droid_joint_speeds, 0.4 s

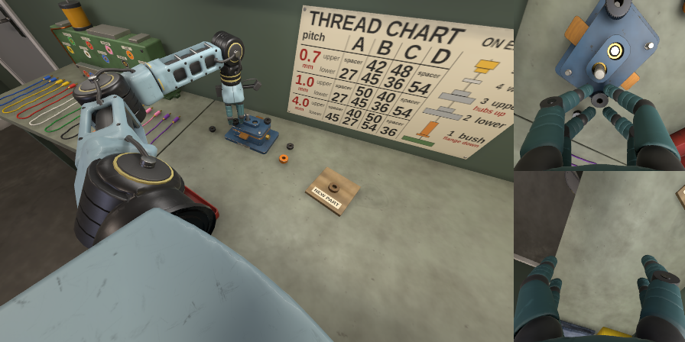R joints 168 50 -147 116 -47 87 172, 376 -249 269, -2 0 -100, 66 75 -1, 112, tips 19 -66 131, 19 66 131, -19 66 131, -19 -66 131. L joints 49 83 -44 88 -95 95 -118, 430 515 90, -1 0 -100, -53 -85 0, 13, tips 19 13 131, 19 -16 132, -19 -13 131, -19 13 131. Torso joints 683. Base. Head 47 52. Camera 104 55 515, 42 44 -79, 73 -68 0

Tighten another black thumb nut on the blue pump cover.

[-0.02, -0.01, 0.00, -0.01, 0.00, -0.01, -0.01, 0.00, 0.000, 0.000, 0.000, 0.000, 0.000, 0.000, 0.000, 0.000, 0.000, 0.000, 0.000, 0.000, -0.04, -0.02, 0.05, 0.00, -0.03, 0.00, 2.24, 0.91, 0.000, 0.000, 0.000, 0.000, 0.009, -0.003, 0.000, 0.000, 0.000, 0.000, 0.000, 0.000, 0.000, 0.000, 0.000, 0.000, 0.00, 0.00]
